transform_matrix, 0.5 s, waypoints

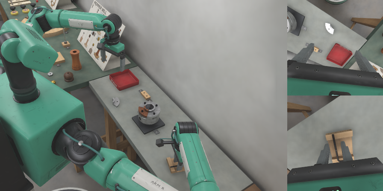R 384 -419 913, 0 1 -100, 63 78 1, 30. L 534 78 1108, 0 0 -100, 0 100 0, 110. Base. Camera -237 -661 1855, 61 43 -66, 61 -79 5
right matrix: -0.778 0.628 0.002 0.384 0.628 0.778 0.009 -0.419 0.004 0.008 -1.000 0.913; gripper: 0.030
left matrix: -1.000 0.000 -0.002 0.534 0.000 1.000 0.002 0.078 0.002 0.002 -1.000 1.108; gripper: 0.110
base: 0.000 0.000 0.000

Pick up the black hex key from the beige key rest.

right matrix: -0.786 0.618 -0.002 0.384 0.618 0.786 0.009 -0.419 0.007 0.006 -1.000 0.903
left matrix: -1.000 -0.001 -0.002 0.533 -0.001 1.000 0.001 0.078 0.002 0.001 -1.000 1.108
